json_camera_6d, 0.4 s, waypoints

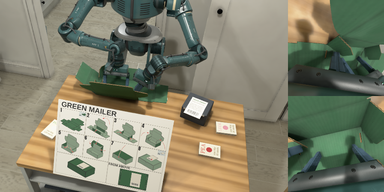R -142 -47 1464, -8 86 50, -99 -13 5, 99. L -44 -21 1424, -53 61 59, -84 -46 -28, 0. Base. Camera 1895, 5 -71 -70
{"right": {"position": [-0.142, -0.047, 1.464], "rotation": [-0.110, 0.493, -0.863, -0.990, -0.128, 0.053], "gripper": 0.099}, "left": {"position": [-0.044, -0.021, 1.424], "rotation": [-0.100, 0.650, -0.754, -0.843, -0.458, -0.283], "gripper": 0.000}, "base": [0.000, 0.000, 0.000]}

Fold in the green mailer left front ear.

{"right": {"position": [-0.142, -0.038, 1.474], "rotation": [-0.107, 0.503, -0.858, -0.990, -0.135, 0.045], "gripper": 0.100}, "left": {"position": [0.048, -0.053, 1.461], "rotation": [-0.061, 0.625, -0.778, -0.744, -0.549, -0.382], "gripper": 0.000}, "base": [0.000, 0.000, -0.001]}
